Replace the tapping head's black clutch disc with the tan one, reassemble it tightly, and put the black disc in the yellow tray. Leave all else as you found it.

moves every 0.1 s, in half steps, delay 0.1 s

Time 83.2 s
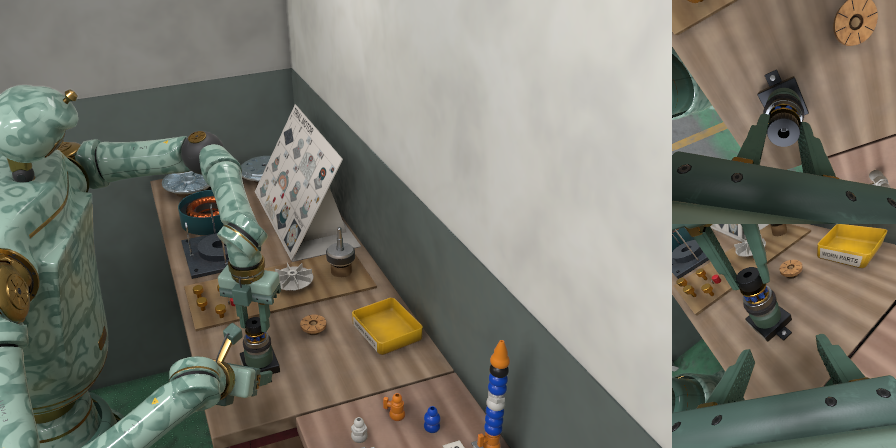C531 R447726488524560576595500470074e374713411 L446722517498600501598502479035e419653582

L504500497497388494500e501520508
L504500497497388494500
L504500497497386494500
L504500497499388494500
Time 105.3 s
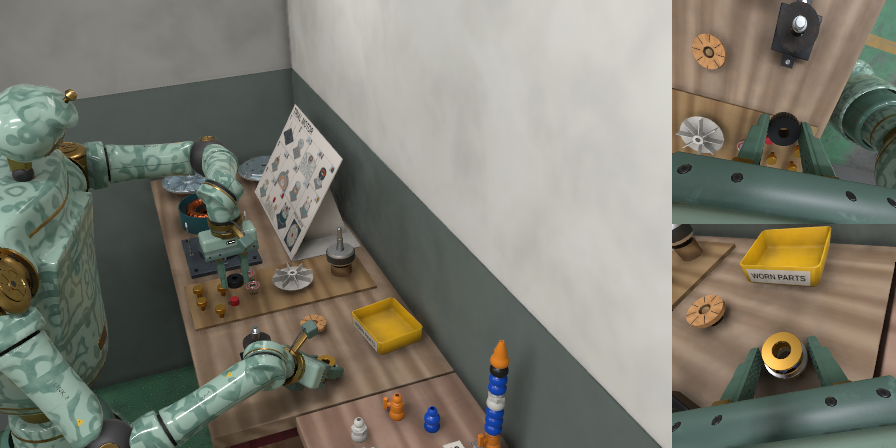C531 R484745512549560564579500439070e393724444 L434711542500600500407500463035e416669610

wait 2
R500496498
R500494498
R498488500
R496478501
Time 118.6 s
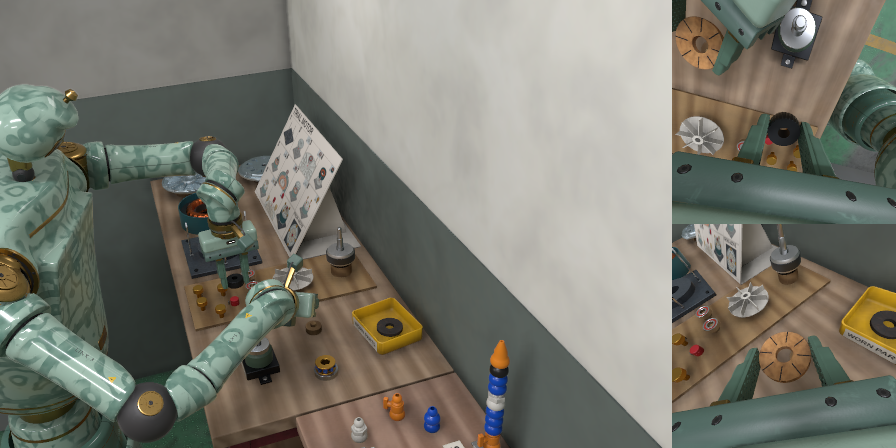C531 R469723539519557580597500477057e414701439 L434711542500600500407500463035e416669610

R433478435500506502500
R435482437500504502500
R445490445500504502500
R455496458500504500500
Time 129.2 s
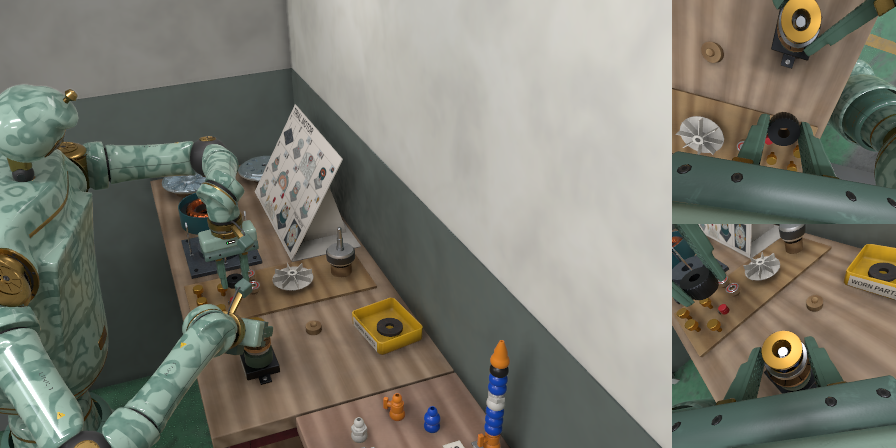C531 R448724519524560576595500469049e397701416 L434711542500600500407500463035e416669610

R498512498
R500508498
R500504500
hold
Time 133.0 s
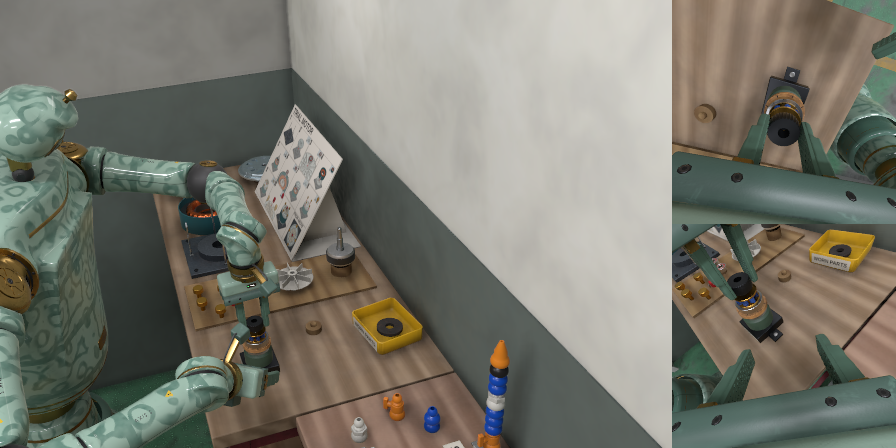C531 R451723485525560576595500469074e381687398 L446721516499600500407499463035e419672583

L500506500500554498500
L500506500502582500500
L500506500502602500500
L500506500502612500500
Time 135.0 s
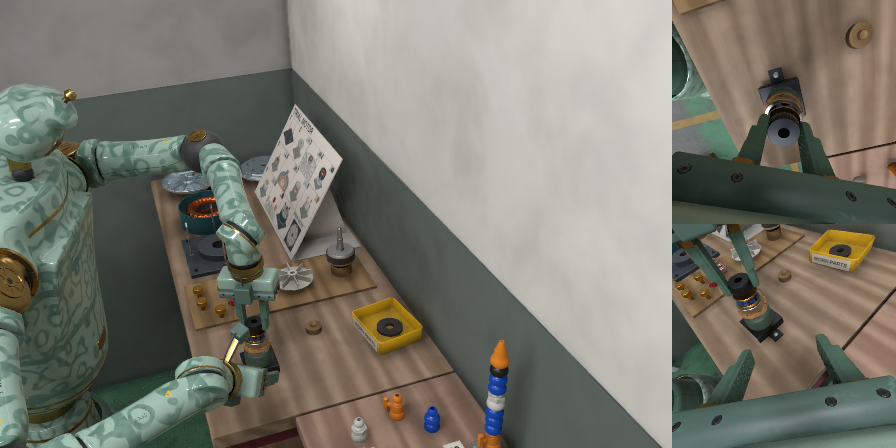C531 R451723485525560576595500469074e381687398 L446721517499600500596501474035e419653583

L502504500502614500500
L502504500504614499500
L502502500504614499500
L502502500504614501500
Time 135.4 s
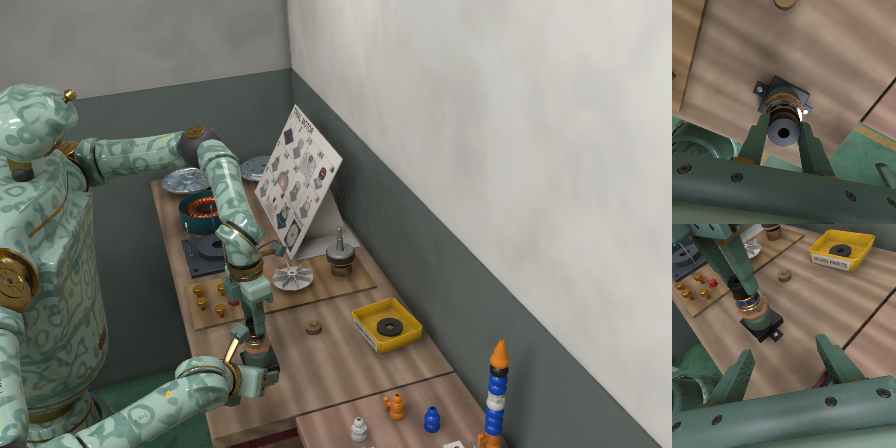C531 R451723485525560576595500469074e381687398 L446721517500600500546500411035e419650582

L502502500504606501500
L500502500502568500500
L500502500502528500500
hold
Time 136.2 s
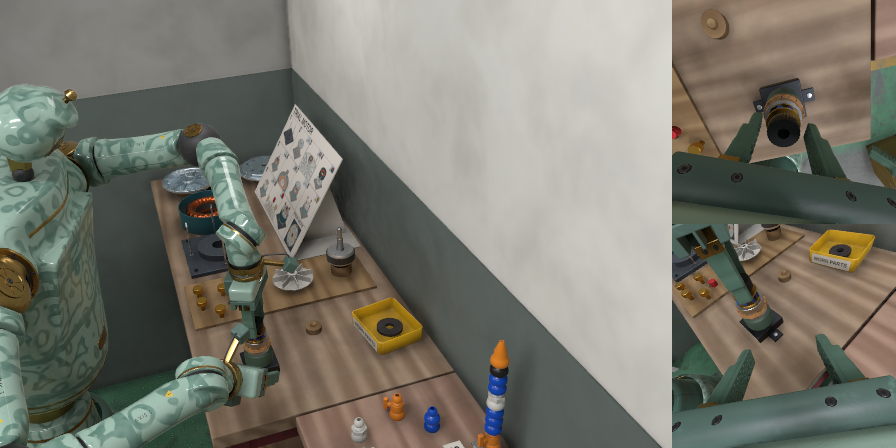C531 R451723485525560576595500469074e381687398 L446722516500600500486500401051e419649581

hold
L500500502500492500500
L500500502500454500500e502512502
L498498500500416498500
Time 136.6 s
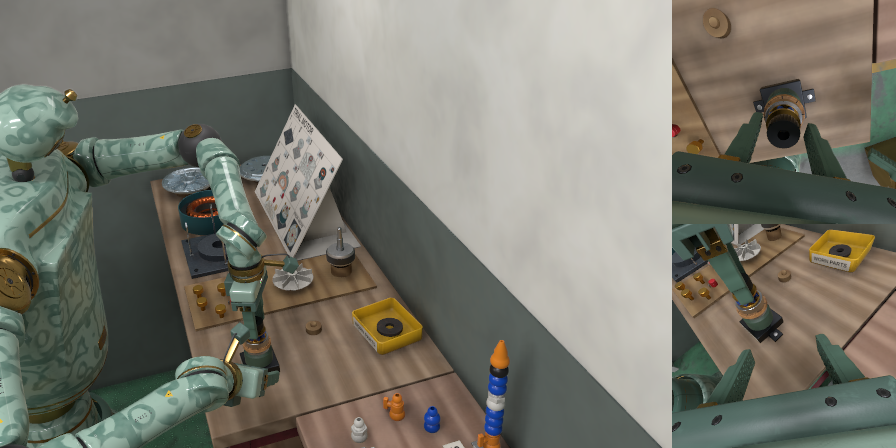C531 R451723485525560576595500469074e381687398 L446722516500600500492500400051e419649581

L498498500498396498500
L498498500498392498500
L500500500498390498500
L500500500498390498500
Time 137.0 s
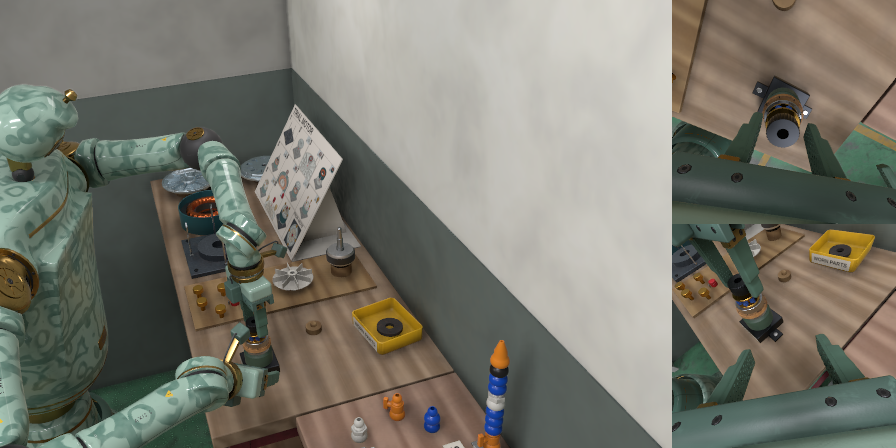C531 R451723485525560576595500469074e381687398 L446722517500600500563500422051e419651582

L498498500498392498500
L498498500498392498500
L498500500498390498500
L498500500498390498500
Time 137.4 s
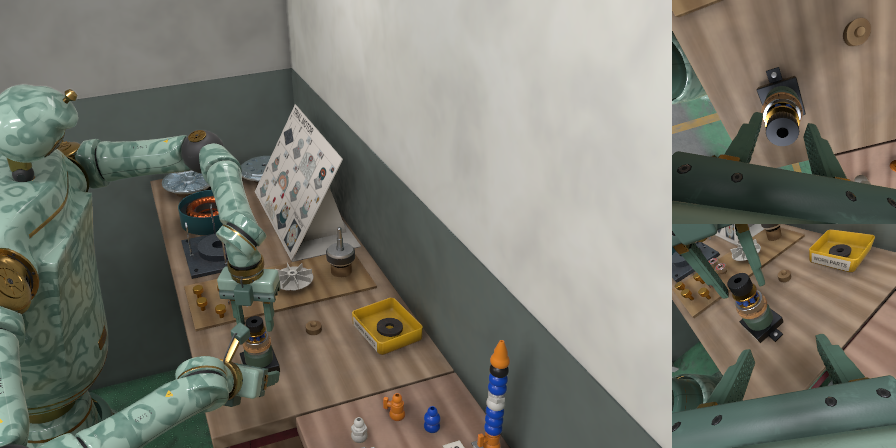C531 R451723485525560576595500469074e381687398 L446722517500600500600500491051e419653582

L498498500498392498500
L500498500498392498500e501520506
L498500498498392498500
L498500500498390500500
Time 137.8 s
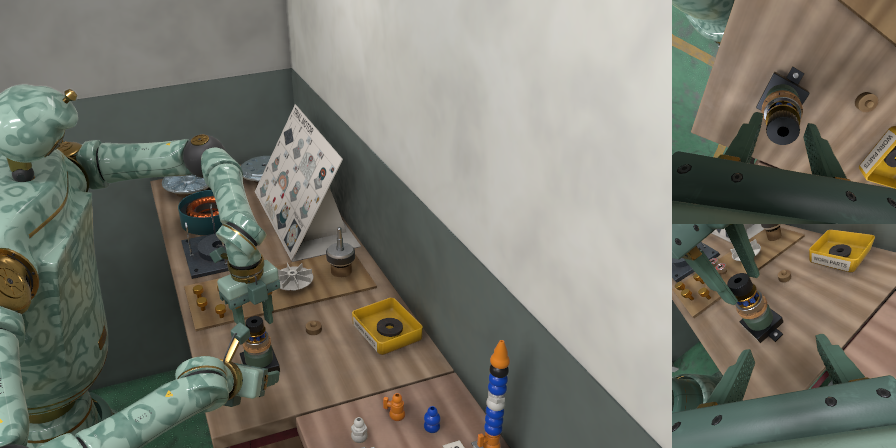C531 R451723485525560576595500469074e381687398 L446722517500600500575500566051e420656583

L498500500498390500500
L500498500498390498500
L500498500500392498500
L498498500500392498500
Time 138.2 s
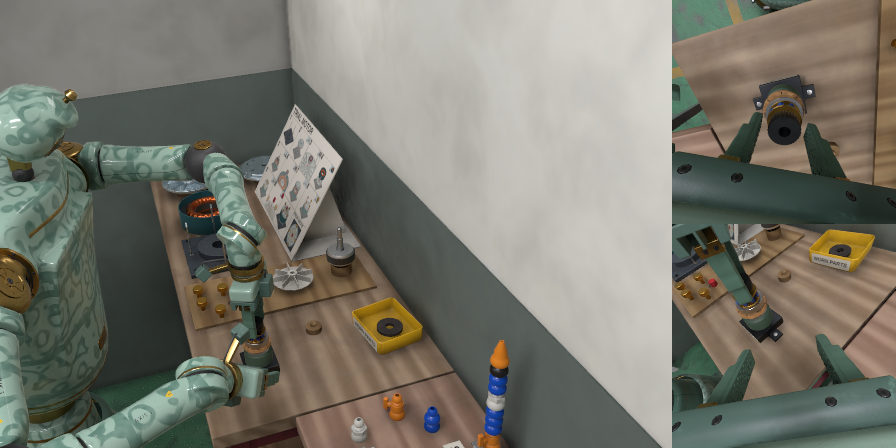C531 R451723485525560576595500469074e381687398 L446722516500600500504500600051e420660584

L498500500498392498500
L498500500498390498500
L498500500498390500500e500526500
L500498498498392500500
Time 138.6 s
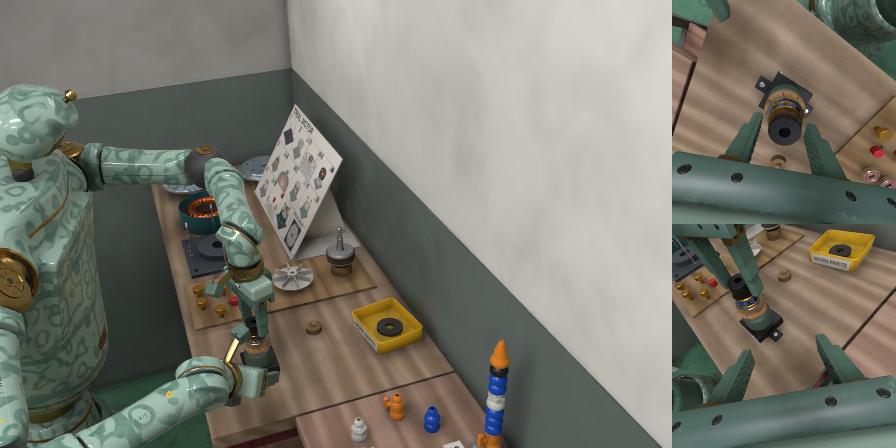C531 R451723485525560576595500469074e381687398 L446721517500600500431500573051e420663584

L500498500500390498500
L498498500500390498500
L498500500498392498500
L498500500498400498500
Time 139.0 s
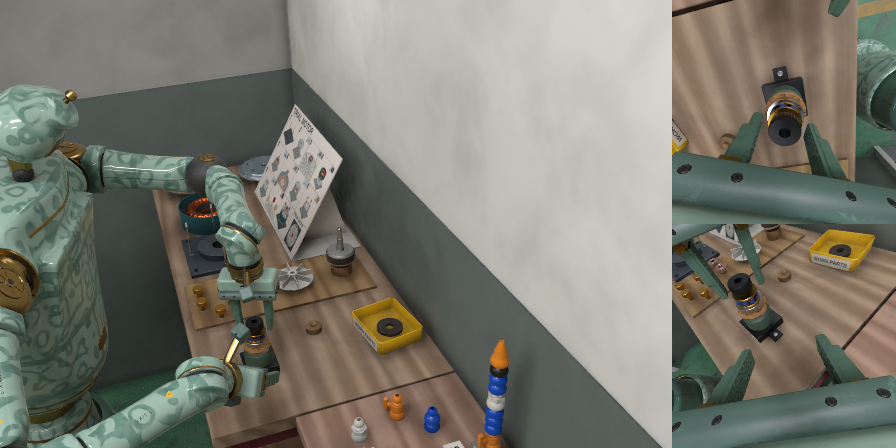C531 R451723485525560576595500469074e381687398 L446721516500600500400500500051e420668584

L498500500500436500500
L498500500500476500500
hold
L500498500
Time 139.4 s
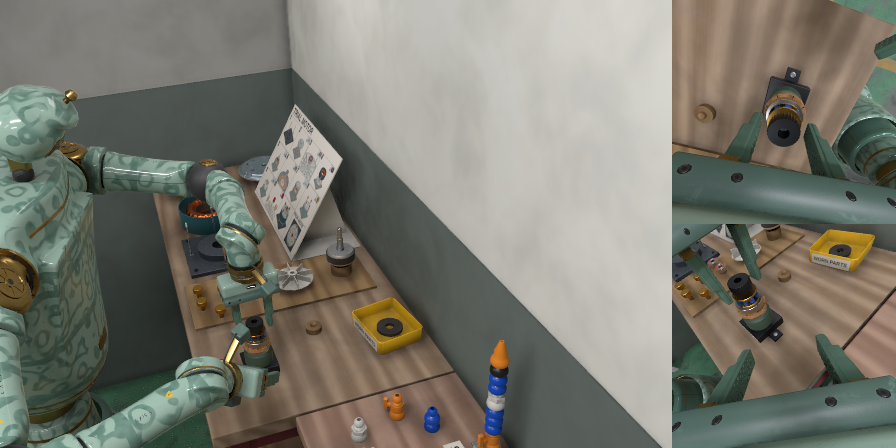C531 R451723485525560576595500469074e381687398 L446721517500600500407500462051e419671583

L500498500500502500460
L500496498500500500460
L500496498500500500460
hold
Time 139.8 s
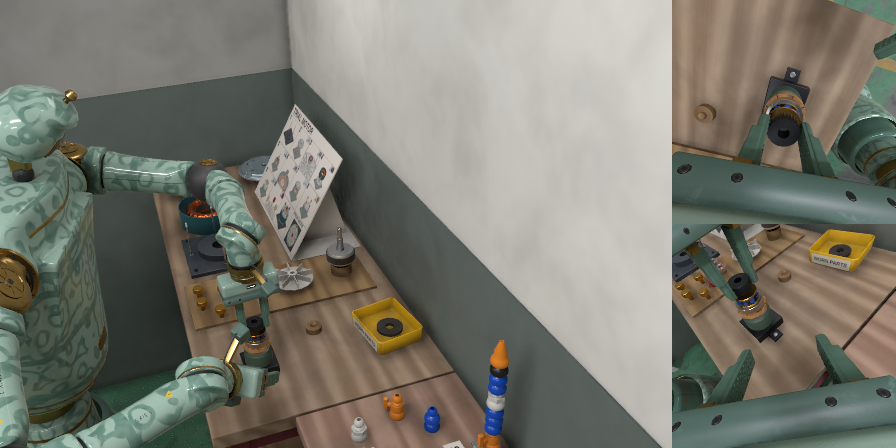C531 R451723485525560576595500469074e381687398 L446721516500600500407500462035e419671583

L502496498500506498500
L502496498500526500500
L502496498500554500500
L502496498502582500500
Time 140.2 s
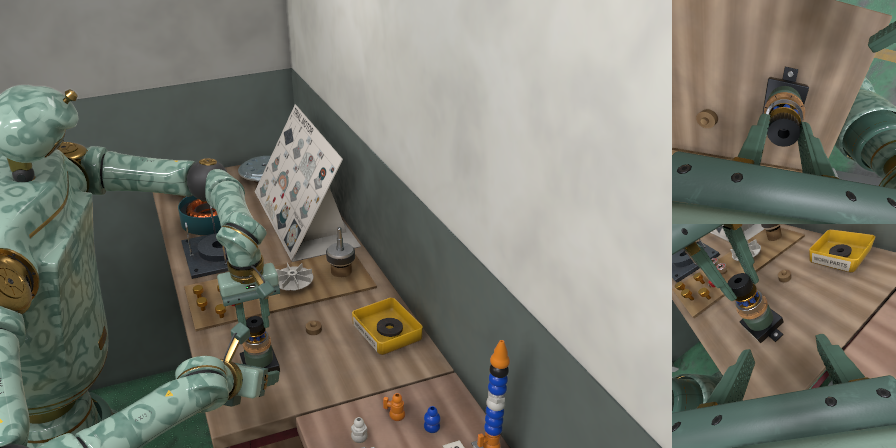C531 R451723485525560576595500469074e381687398 L446721516499600500403499474035e419671583

L502496498502604500500e500482500
L502496500502614500500
L504496499500614500500
L504496499502614500500
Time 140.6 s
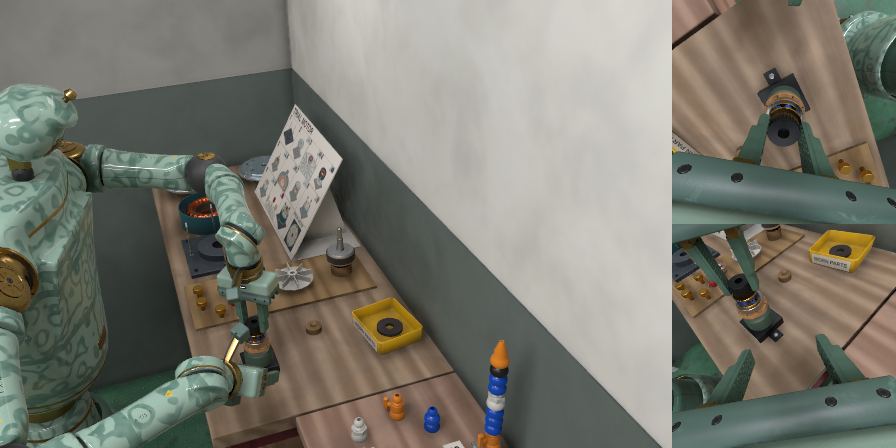C531 R451723485525560576595500469074e381687398 L446721516500600500412500547035e420667584

L504496499502614500500
L504496499502614500500
L506496499504616499500
L506496497504614499500
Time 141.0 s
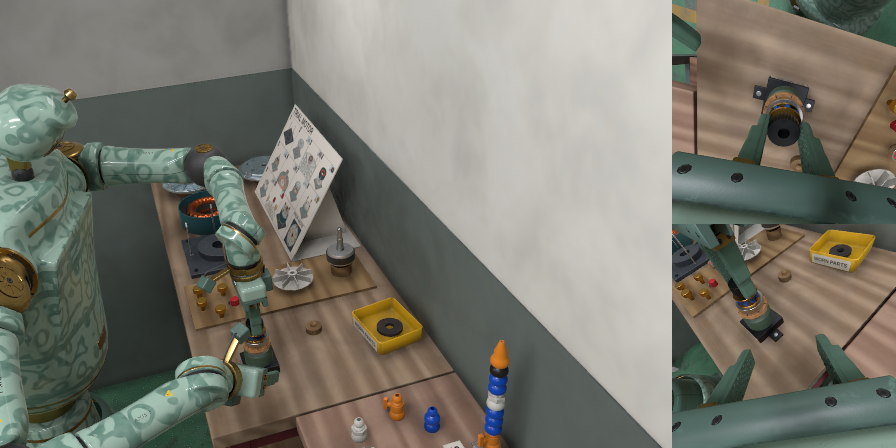C531 R451723485525560576595500469074e381687398 L446722516499600499475501597035e420662584

L506496497504614499500
L506496497504616499500
L506496497504616499500e499484492
L506496497504614497500
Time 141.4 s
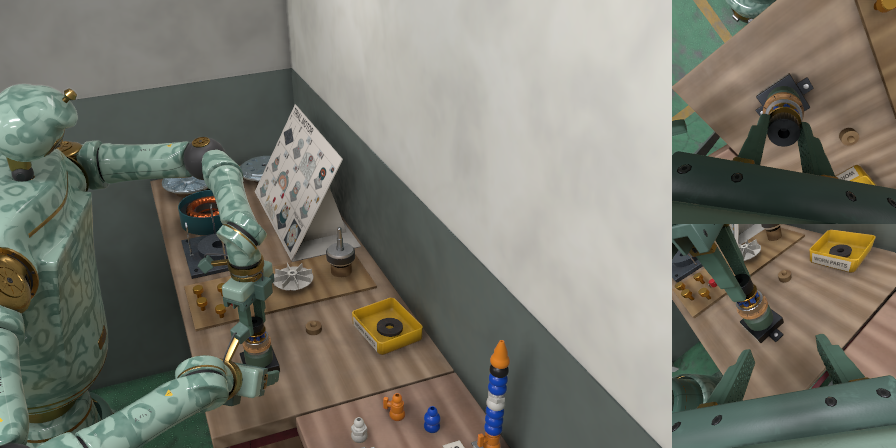C531 R451723485525560576595500469074e381687398 L445722517498600500555501584034e420658583

L506496497502616498500
L506496497502616498500
L505496495502614498500
L505494495502614498500
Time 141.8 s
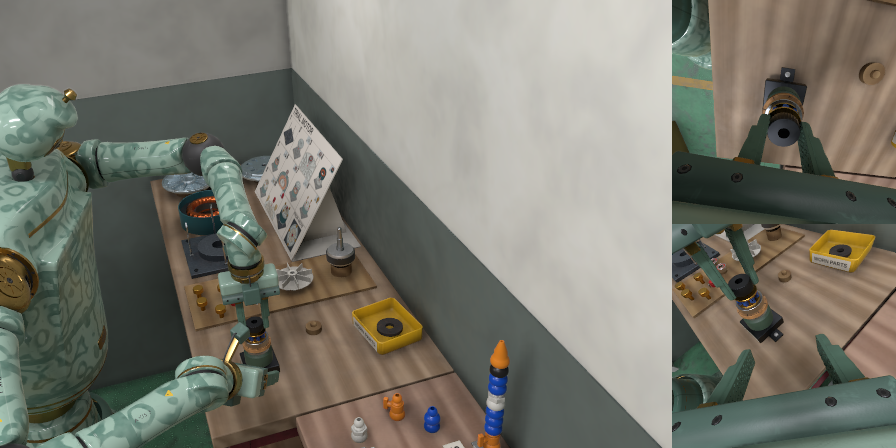C531 R451723485525560576595500469074e381687398 L446722517499600500599501515034e420655583

L505494495502614498500
L505494495502616500500
L503494495502616500500
L503494495502614500500
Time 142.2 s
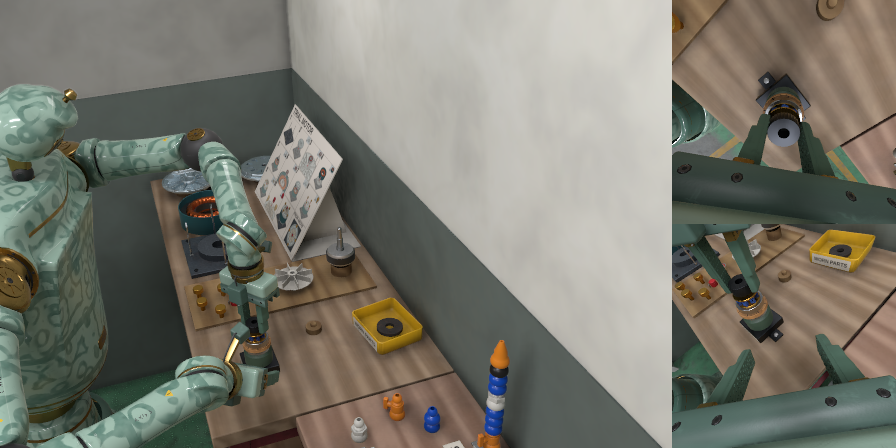C531 R451723485525560576595500469074e381687398 L446722517499600500578500437034e419652582

L504494497504614499500
L504494497504616499500e499494494
L504494497504606499500
L504494497504568499500
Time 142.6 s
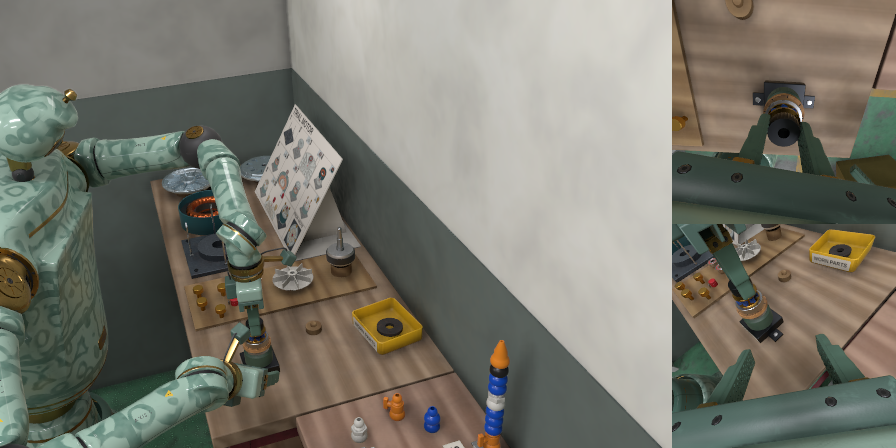C531 R451723485525560576595500469074e381687398 L446722516500600499506499400034e419650582

hold
L504494497502506498500
hold
hold
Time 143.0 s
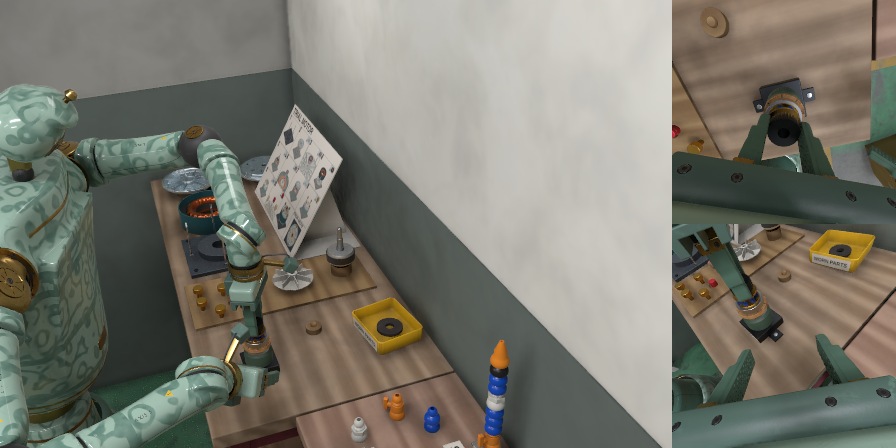C531 R451723485525560576595500469074e381687398 L446722516499600499486499401034e419650582

L504494497502500498516
hold
hold
hold
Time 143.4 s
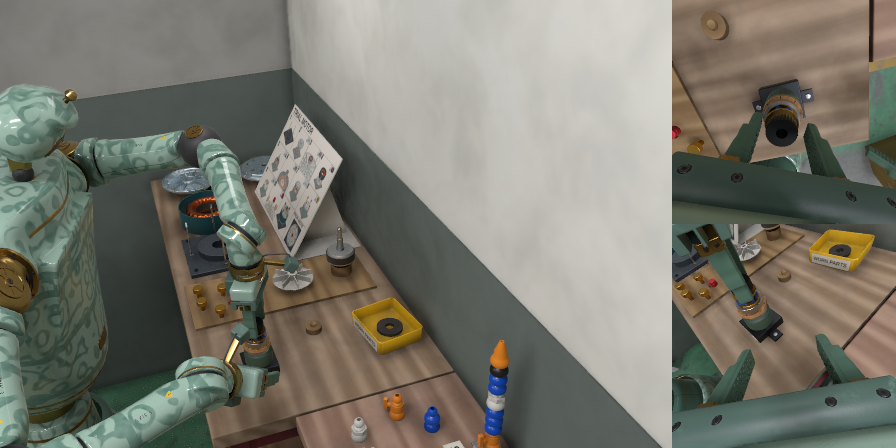C531 R451723485525560576595500469074e381687398 L446721516500600500486500401050e419649581

L498500502500494500500
L498500500500456500500
L498500500500416498500
L498498500498396498500
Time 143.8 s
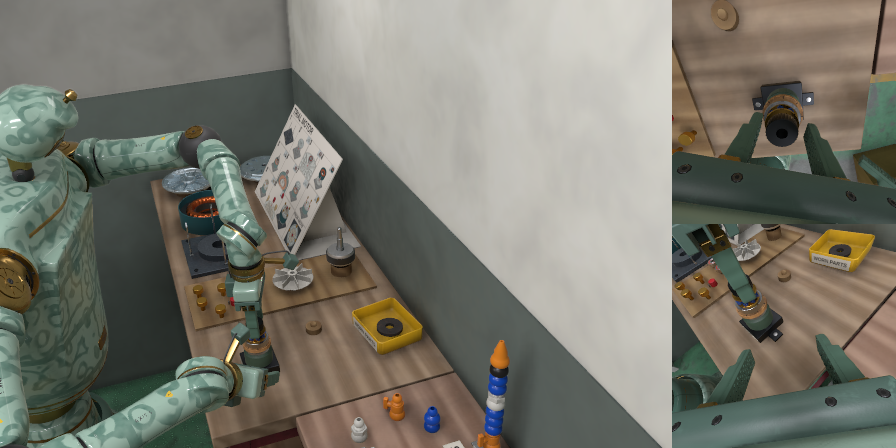C531 R451723485525560576595500469074e381687398 L446721516500600500508500400050e419650581

L498498500498390498500
L498500500498390500500
L500500500498392498500
L500498500498392498500
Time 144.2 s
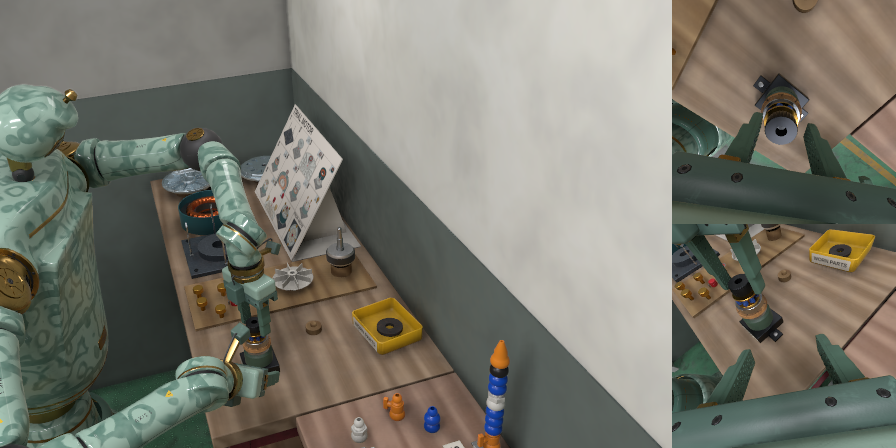C531 R451723485525560576595500469074e381687398 L446721516500600500577500436050e419651581

L498498500498390498500
L498500500498390498500
L498500500498392498500
L500500500498392498500
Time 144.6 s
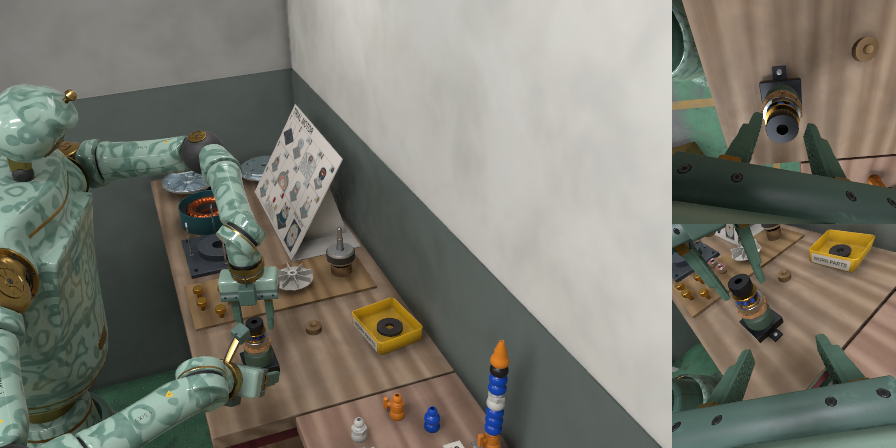C531 R451723485525560576595500469074e381687398 L446721516500600500599500512050e419653582

L498498500498392498500e503522504
L498498500498392500500
L498500500498390500500
L498500500500392498500
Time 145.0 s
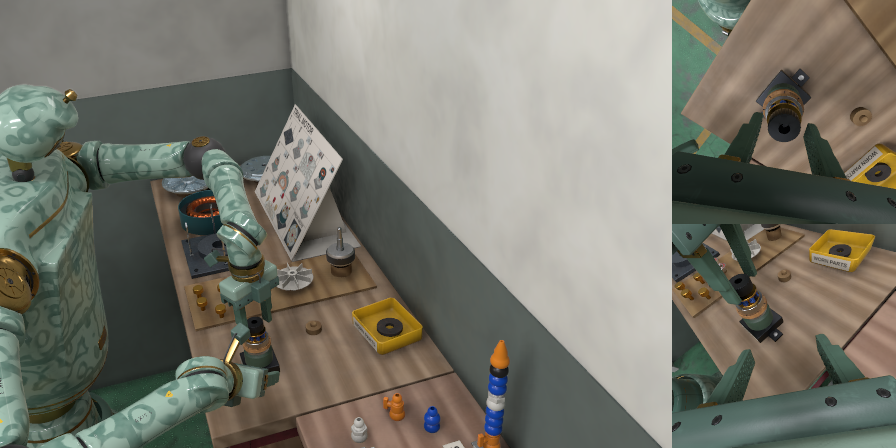C531 R451723485525560576595500469074e381687398 L446721516499600500561501580050e420657583

L498500500500392498500
L498500500498390498500
L500500500498390498500
L500498500498392498500
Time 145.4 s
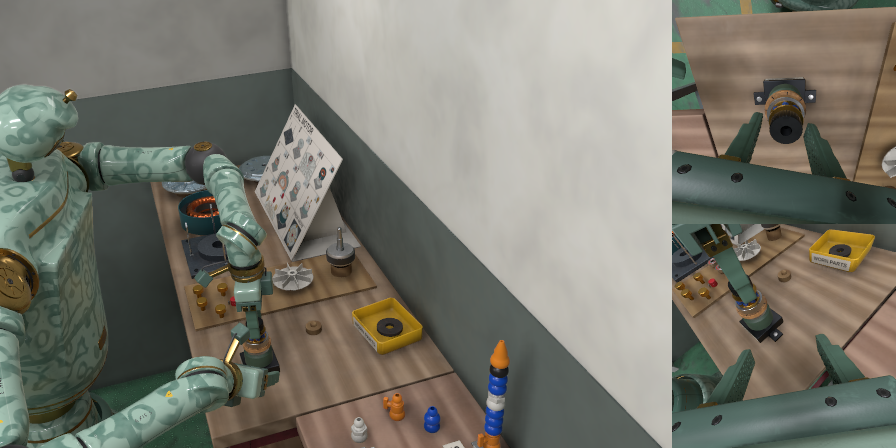C531 R451723485525560576595500469074e381687398 L446721516500600500484500599050e420660583

L498498498498392498500
L498500500500392498500
L498500500500390500500
L500500500498390500500
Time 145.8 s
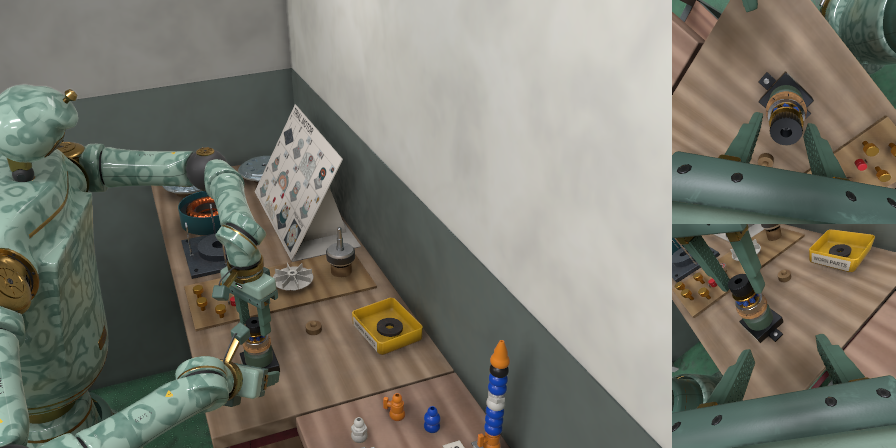C531 R451723485525560576595500469074e381687398 L446721516500600500418500557050e420664584

L500498500498392498500
L498500500498392498500e498528498
L498500500500398498500
L498500500500436498500
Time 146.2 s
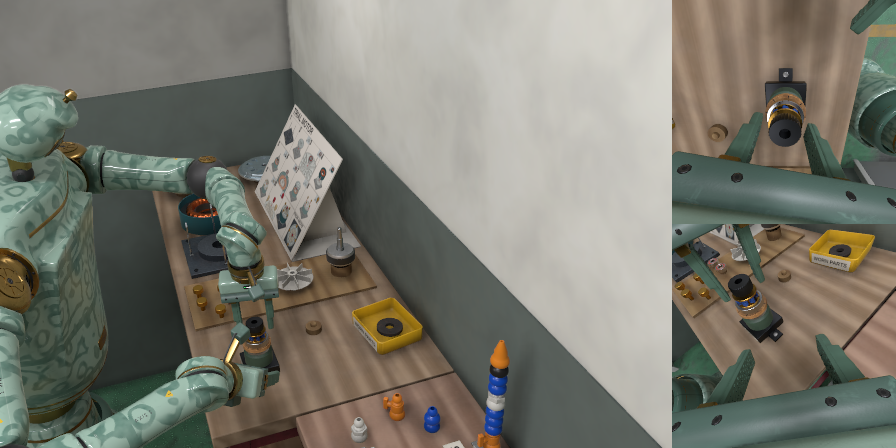C531 R451723485525560576595500469074e381687398 L446721516500600500402500481050e419669583

hold
L498498500500498500500
hold
L500498500500500500460
L500500500500500500460
L498502502500500500460
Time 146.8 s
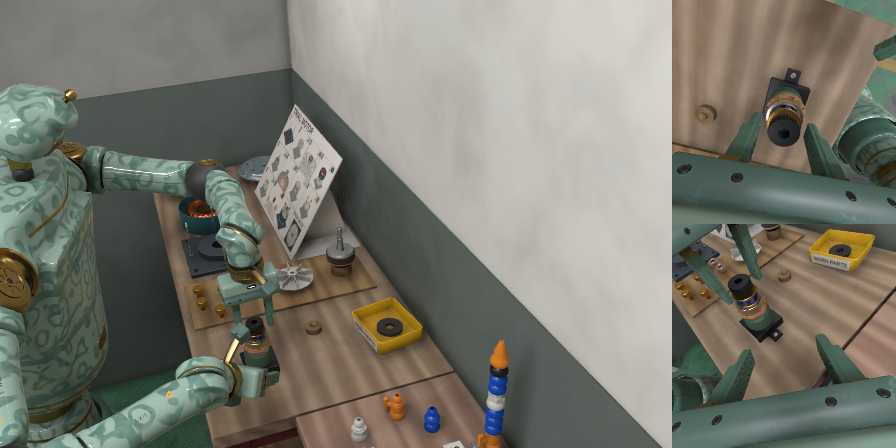C531 R451723485525560576595500469074e381687398 L446721516500600500407500462050e419671583

hold
L498500502500504500500
L500500500500526500490
L500500500500554500490
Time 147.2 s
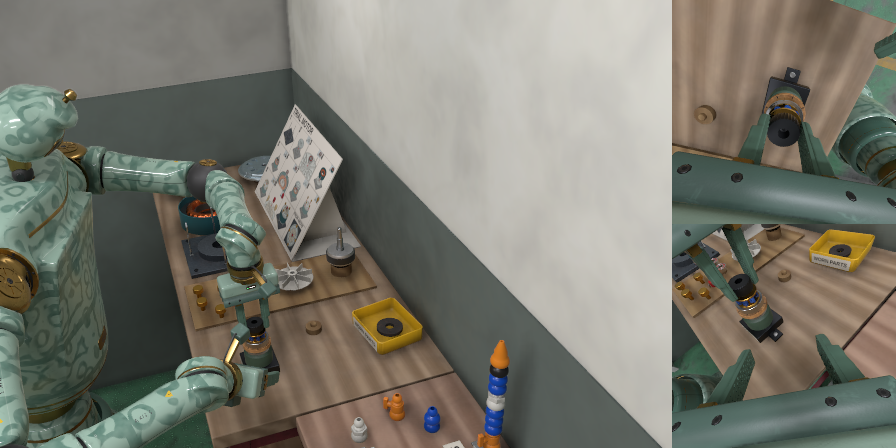C531 R451723485525560576595500469074e381687398 L446722516500600500406500466035e419671583

L500500502500582500490
L500500502502602502500
L502500502502610502500
L502500502502612500500
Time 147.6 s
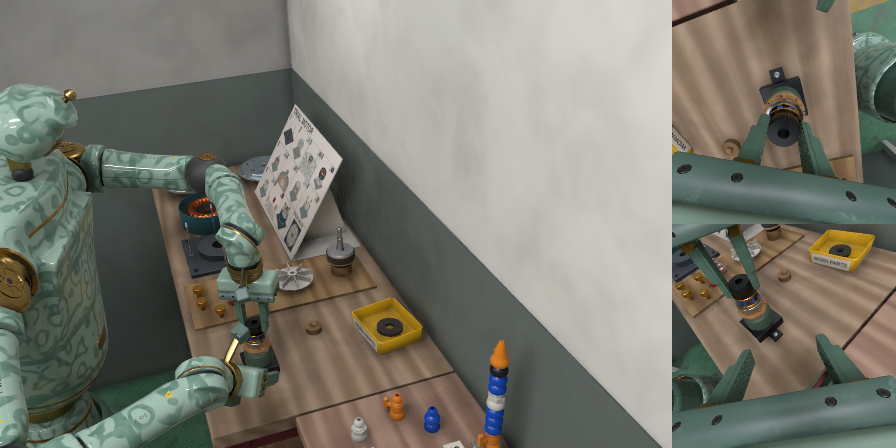C531 R451723485525560576595500469074e381687398 L446722516500600499404500528035e420668584

L502500502502614500500
L504500501504612499500e501482496
L504500501504612499500
L504498501504612499500
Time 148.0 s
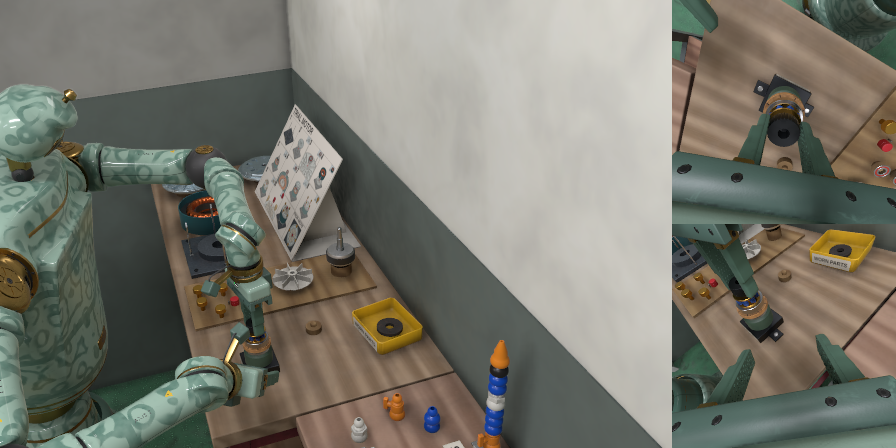C531 R451723485525560576595500469074e381687398 L446722516500600499456501590034e420663584

L504498501504614499500
L504498501504614499500
L506498501504614499500
L506498499506614499500
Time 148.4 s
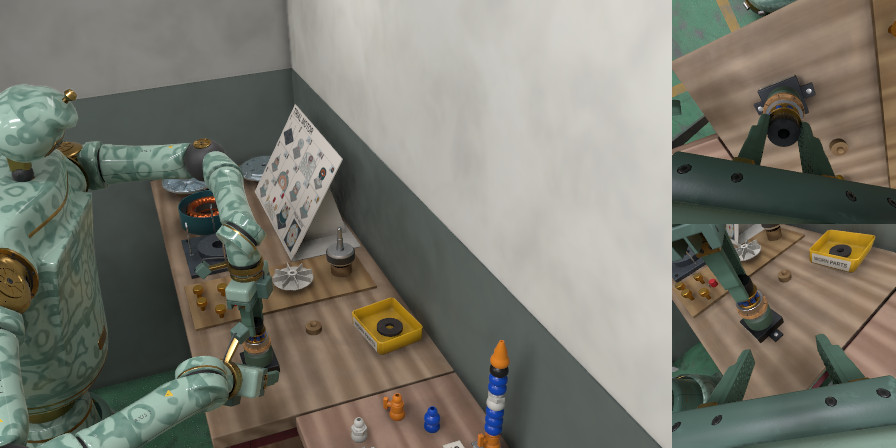C531 R451723485525560576595500469074e381687398 L445722517499600498537502593034e420659584

L506498499506612499500
L506498499504612497500
L506498499504614497500
L504498499504614497500e499490494
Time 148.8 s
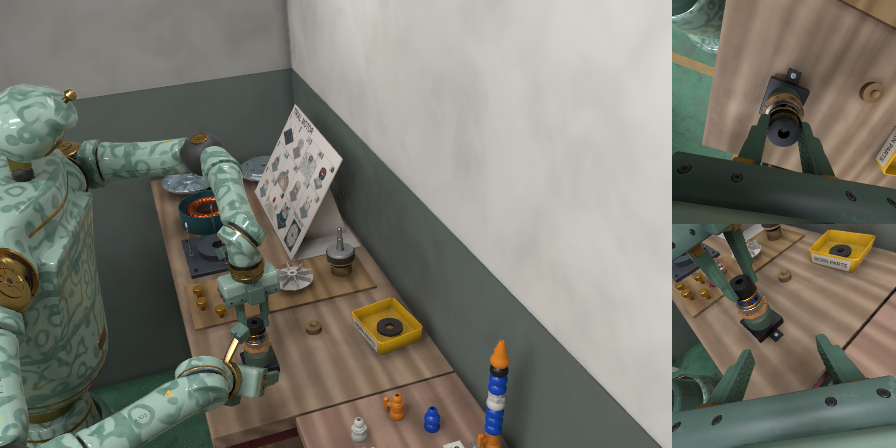C531 R451723485525560576595500469074e381687398 L446722517498600500594502535034e420655583

L504498499502614498500
L504498497502614498500
L504498497502612498500
L504498497502612498500
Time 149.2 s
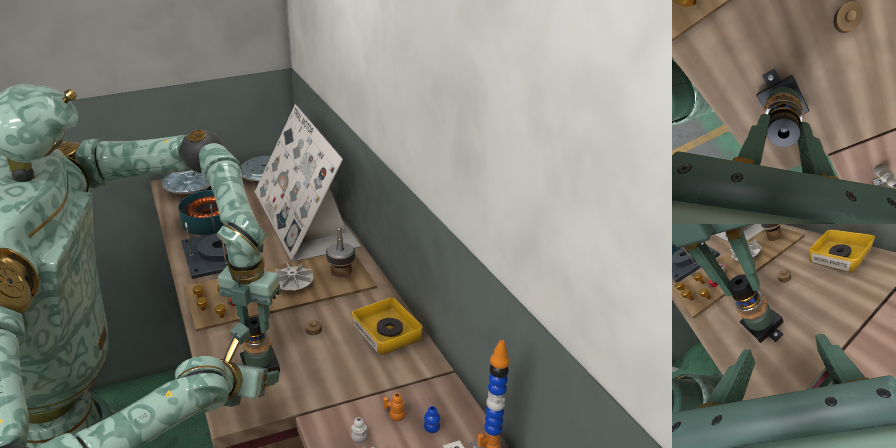C531 R451723485525560576595500469074e381687398 L446722517499600500589501454034e419653582

L504498499504614499500
L502498500504614499500
L502498500504614499500
L502498500504606499500
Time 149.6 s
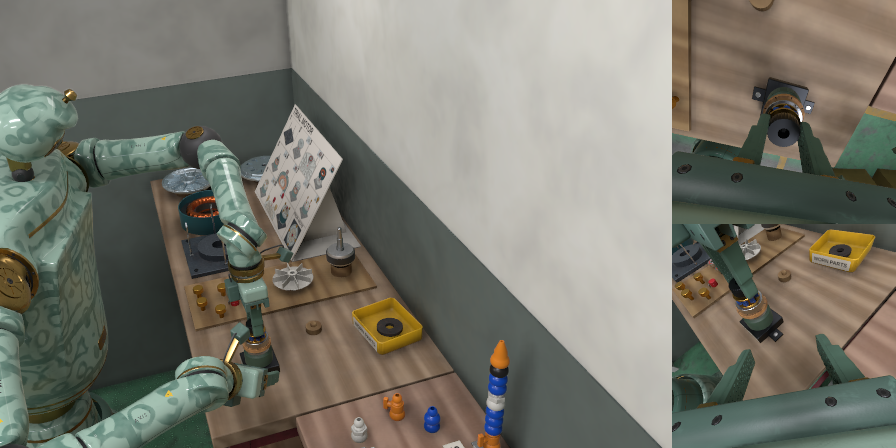C531 R451723485525560576595500469074e381687398 L446722517499600499526499404034e419650582

L502498500504568499500
hold
L502498502504504497500
hold
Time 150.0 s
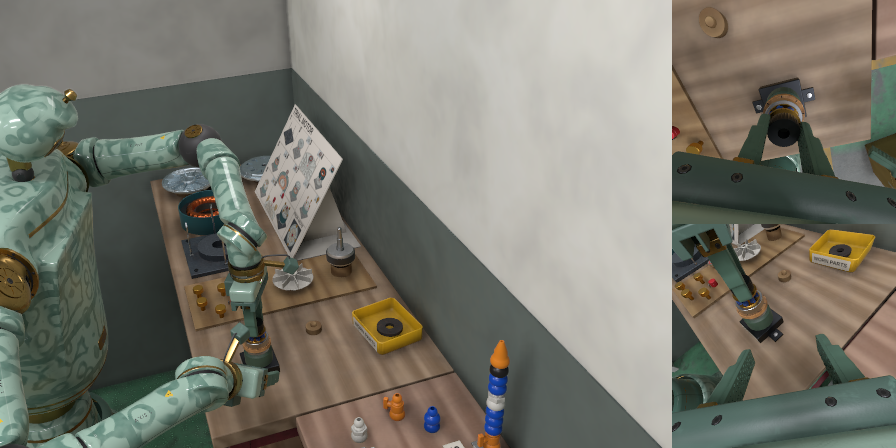C531 R451723485525560576595500469074e381687398 L446722516499600499486499401034e419649582

hold
L502498502504500497516
hold
hold
hold
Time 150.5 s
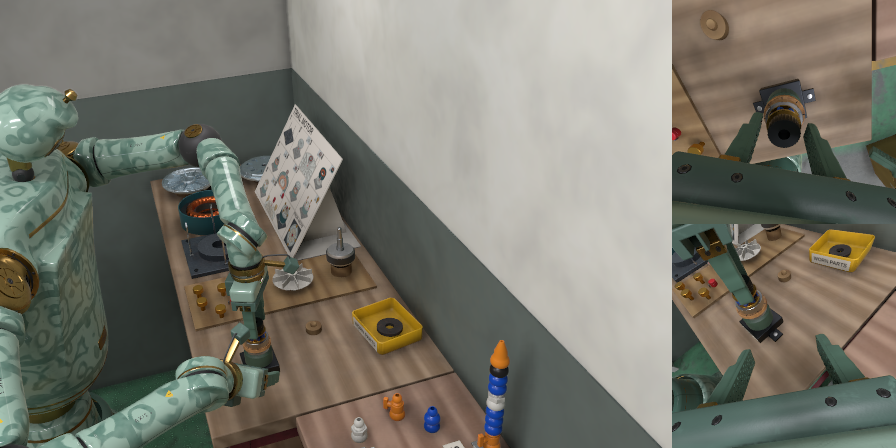C531 R451723485525560576595500469074e381687398 L446722517500600500485500401050e419649581

L498498500500492500500
L498498500500454500500
L498498500500414498500
L498500498498396498500
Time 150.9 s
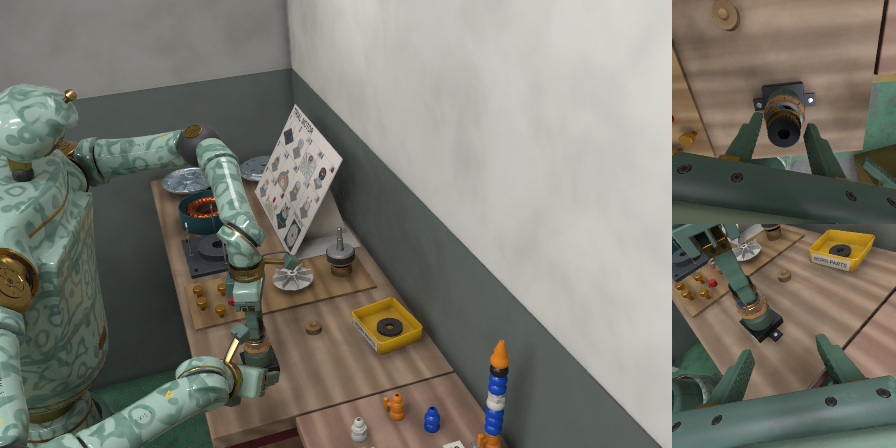C531 R451723485525560576595500469074e381687398 L446722517500600500508500400050e419649581

L498500498498392498500e501516508
L500500500498392498500
L500498500498390498500
L498498500498390498500
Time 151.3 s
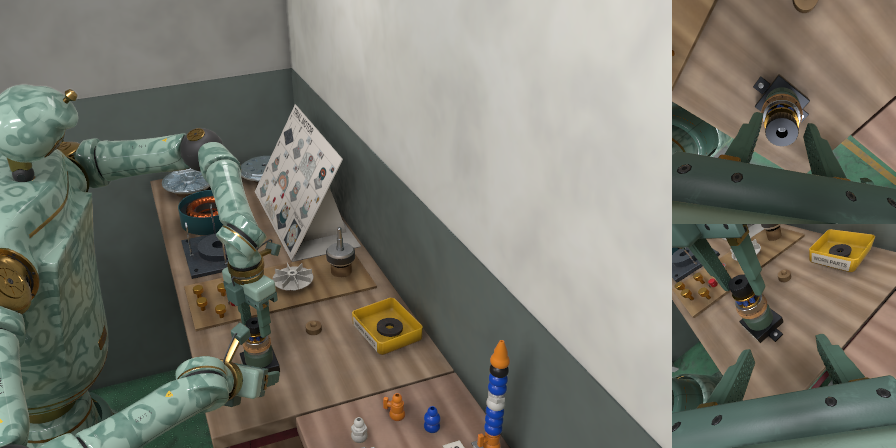C531 R451723485525560576595500469074e381687398 L446722516500600500577500436050e419651582

L498498500498392498500
L498500500498392498500
L500500500498392498500
L500498500498392498500
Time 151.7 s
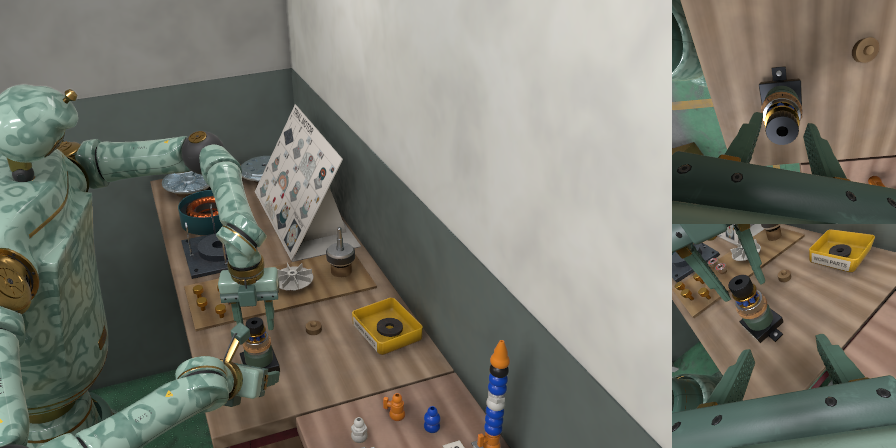C531 R451723485525560576595500469074e381687398 L446722516500600500599500511050e419653582

L498498500498390498500
L498500500498390500500
L498500498498392498500
L498500498498392498500
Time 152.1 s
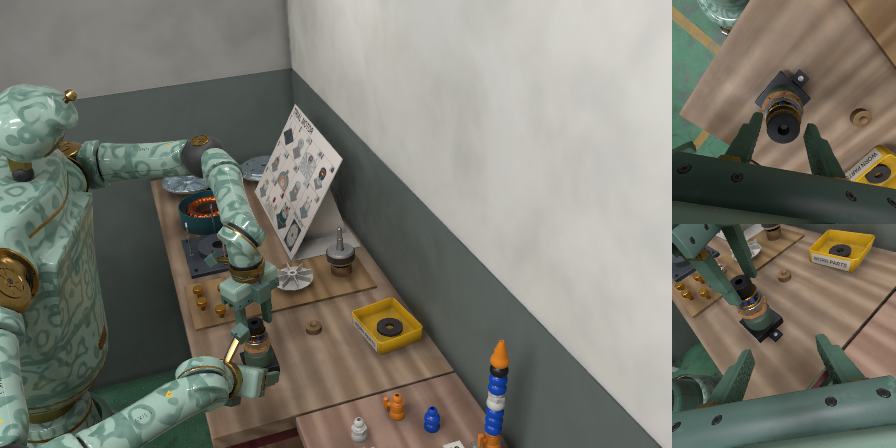C531 R451723485525560576595500469074e381687398 L446722516499600500560500580050e420656583

L498498500498392498500e501522506
L500498500498392498500
L500500500498390498500
L500500500500390498500
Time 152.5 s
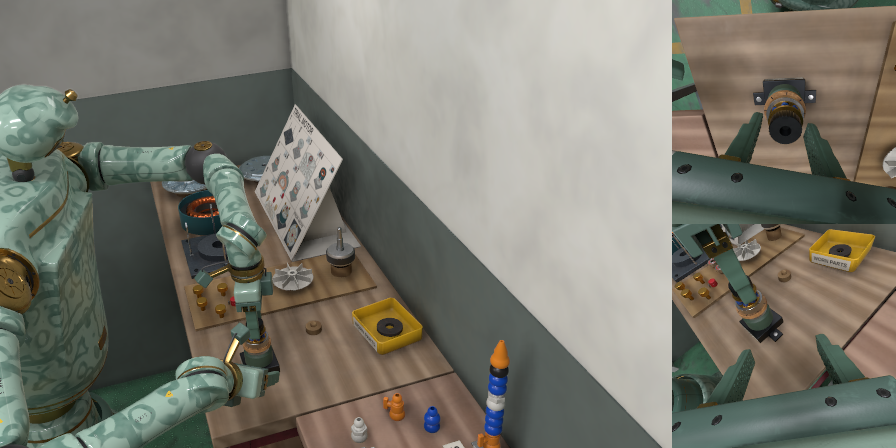C531 R451723485525560576595500469074e381687398 L446722516500600499484501599050e420660584

L498500500500392500500
L498498498498392500500
L498498500498392498500
L498500500498392498500
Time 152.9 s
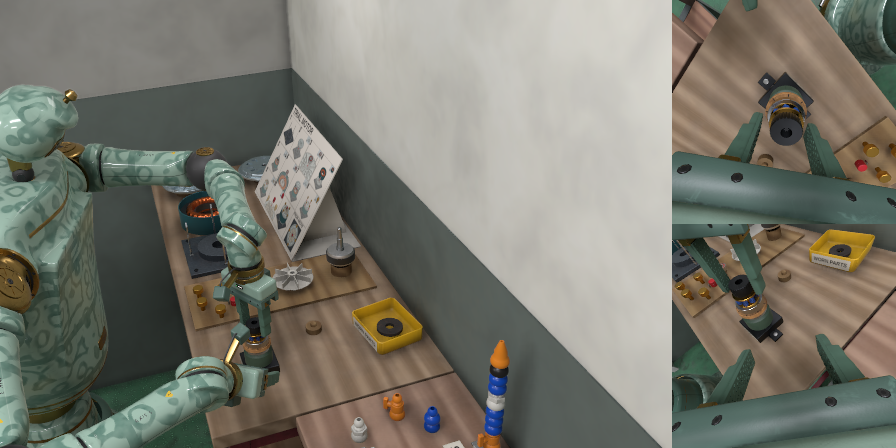C531 R451723485525560576595500469074e381687398 L446722516500600500418500557050e420664583

L498500500498392498500
L498500500498390498500e498530498
L500498500500398498500
L500500498500436500500
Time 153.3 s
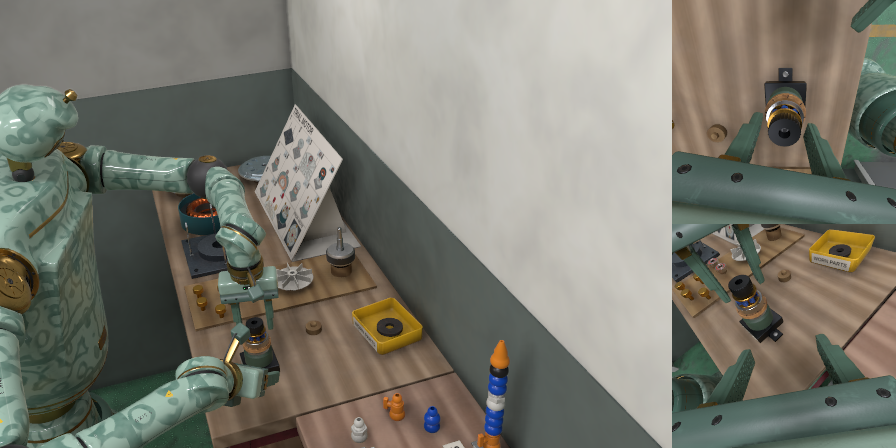C531 R451723485525560576595500469074e381687398 L446722516500600500402500481050e420669584

hold
L498498500500496500500
hold
hold
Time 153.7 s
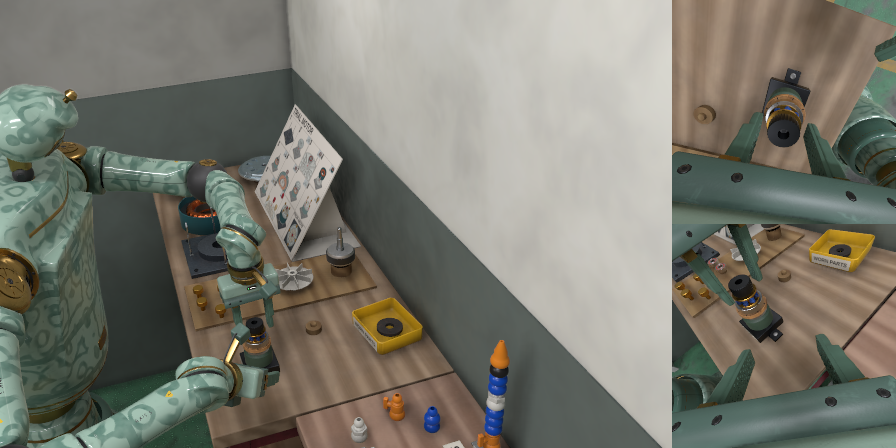C531 R451723485525560576595500469074e381687398 L446722516500600500408500462050e419671583

L498502502500502500460
L498502502500502500460
L498502502500500500460
L498500502500504500490
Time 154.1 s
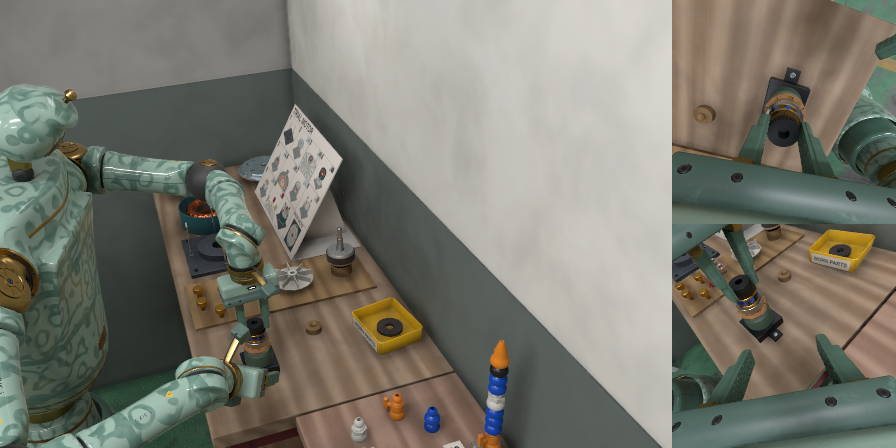C531 R451723485525560576595500469074e381687398 L446722516500600500407500463035e419671583

L498500502500526500490
L498500502500554500490
L498500502502582500500
L500500502502602502500
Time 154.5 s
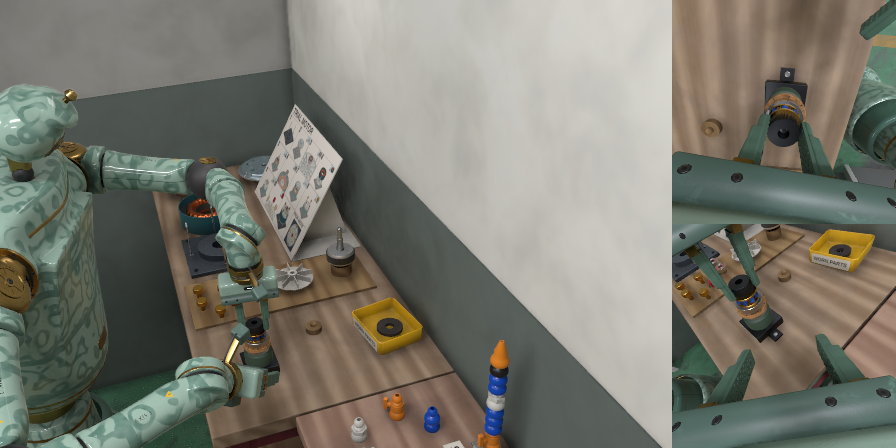C531 R451723485525560576595500469074e381687398 L446722516500600499401500489034e419670584

L500500502502612502500
L500500502502614500500
L503500504504614499500
L503500504504614499500
